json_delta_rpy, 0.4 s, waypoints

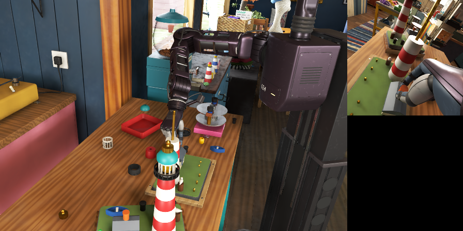R 415 -13 104, -19 21 -96, 70 71 1, 2, tips 13 28 104, 14 46 106, 6 38 53, -9 36 47, -18 35 43. Base. Camera 668 855 652, -23 -87 -44, -97 23 5

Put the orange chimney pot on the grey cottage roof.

{"arm": {"position": {"x": 0.2, "y": -0.4, "z": -9.3}, "rotation": {"roll": 0.0, "pitch": -0.1, "yaw": 0.0}, "grip": 0.00, "thumb": {"thumb_x": 2.4, "thumb_y": 15.0, "thumb_z": -5.0}, "index": {"index_x": 2.2, "index_y": -15.1, "index_z": -6.1}, "middle": {"middle_x": 0.0, "middle_y": 0.0, "middle_z": -0.2}, "ring": {"ring_x": -0.5, "ring_y": -0.6, "ring_z": 0.6}, "little": {"little_x": 0.3, "little_y": 0.0, "little_z": 0.0}}, "base": {"forward": 0.0, "left": 0.1, "turn_left": 0.0}}
